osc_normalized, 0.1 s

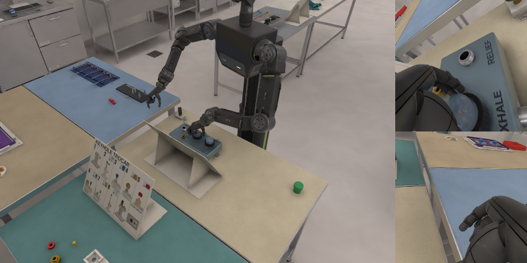R 439 -331 161, 22 41 -88, 88 -47 0, 32, tips 13 8 104, 13 70 105, 5 37 62, -8 34 55, -18 33 50. L 324 -46 70, -2 0 -100, -62 78 1, 65, tips 13 0 105, 20 -78 105, 5 -78 106, -8 -34 55, -18 -33 50. Base. Camera 1054 987 1154, -44 -62 -64, -81 59 -2

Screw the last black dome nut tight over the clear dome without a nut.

[0.000, 0.000, 0.000, 0.000, 0.000, 0.000, 0.20, 0.000, 0.000, 0.000, 0.000, 0.000, 0.000, 0.000, 0.000, 0.000, 0.000, 0.000, 0.000, 0.000, 0.000, 0.000, 0.003, 0.000, 0.000, 0.005, 0.001, 0.300, -0.61, 0.000, 0.000, 0.000, 0.000, 0.000, 0.000, 0.000, 0.000, 0.000, 0.000, 0.000, 0.000, 0.000, 0.000, 0.000, 0.000, 0.000, 0.000]
